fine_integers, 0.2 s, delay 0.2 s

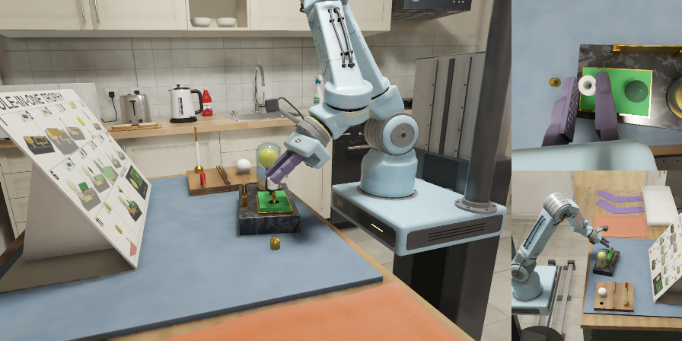R 484 216 112, 77 0 -64, -1 -100 -1, 18. Base. Camera 669 757 279, -26 -93 -27, -96 28 -4
48415,21566,11186,-28468,167,-13267,1819,0,0,0

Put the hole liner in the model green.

48175,21161,11019,-28499,186,-13247,857,-6,2,0
